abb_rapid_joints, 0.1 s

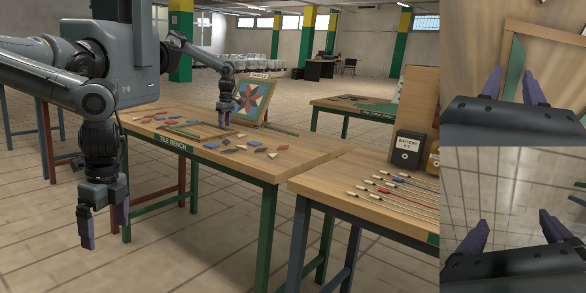R joints -24 100 8 122 -71 0 125, 332 -450 55, 0 0 -100, 0 100 0, 94. L joints 69 123 -95 107 -65 5 -125, 125 661 37, 0 0 -100, -33 -94 0, 40. Torso joints 403. Base. Camera 808 -945 460, -38 87 -30, 91 41 5
T_ROB_R: MoveAbsJ [-24.1,100.3,8.3,122.0,-71.3,-0.4,124.9], vmax, fine, tool0;
T_ROB_R: g_MoveTo 94.0;
T_ROB_L: MoveAbsJ [68.8,123.1,-94.9,106.8,-64.8,4.8,-125.1], vmax, fine, tool0;
T_ROB_L: g_MoveTo 39.5;
Set_torso [403.2];
Set_base [0.0,0.0,0.0];

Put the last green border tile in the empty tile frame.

T_ROB_R: MoveAbsJ [-24.1,100.5,8.4,122.0,-71.3,-0.3,125.0], vmax, fine, tool0;
T_ROB_L: MoveAbsJ [68.1,119.1,-91.2,103.7,-67.5,5.7,-123.9], vmax, fine, tool0;
Set_torso [402.4];
Set_base [-0.2,0.1,0.0];
